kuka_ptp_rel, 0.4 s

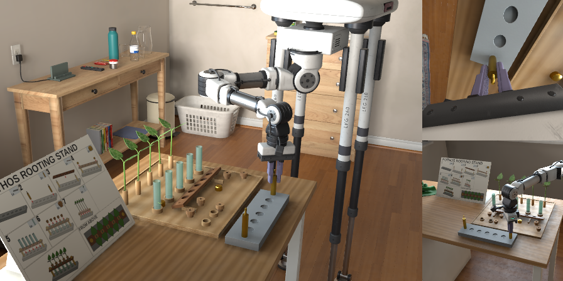R joints 49 89 -93 122 87 -88 -150, 639 86 85, 0 0 -100, 68 -73 0, 16. Torso joints 652. Base. Camera 2021 689 775, -80 -49 -35, -53 85 2

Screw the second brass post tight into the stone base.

PTP_REL {A1 0.19, A2 -2.06, A3 -0.16, A4 0.03, A5 -1.86, A6 -0.90, A7 29.78}
GRIP(0.0)
SET_torso({t1 8.0})
